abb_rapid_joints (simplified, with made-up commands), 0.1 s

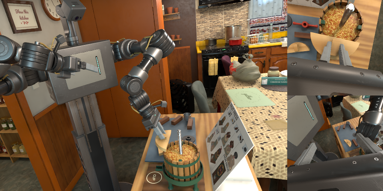R joints 84 41 -49 120 -61 46 -103, 368 -80 1397, -42 78 -46, 86 50 7, 110. L joints 100 5 -126 107 -73 -15 48, 511 164 1040, 29 28 -91, 60 -80 -6, 21. Torso joints 912. Base. Camera 1137 -316 1546, -78 51 -35, 58 80 -14
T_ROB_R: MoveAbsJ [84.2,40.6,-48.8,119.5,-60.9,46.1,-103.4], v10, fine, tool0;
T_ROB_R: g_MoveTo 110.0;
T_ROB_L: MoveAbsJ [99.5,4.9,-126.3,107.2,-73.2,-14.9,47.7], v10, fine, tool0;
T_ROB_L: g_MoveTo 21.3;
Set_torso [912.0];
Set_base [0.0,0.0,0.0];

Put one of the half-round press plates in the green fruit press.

T_ROB_R: MoveAbsJ [84.1,40.5,-48.9,119.6,-60.9,45.9,-103.5], v10, fine, tool0;
T_ROB_L: MoveAbsJ [98.4,1.3,-130.0,103.1,-73.6,-18.6,52.9], v200, fine, tool0;
T_ROB_L: g_MoveTo 0.3;
Set_torso [913.6];
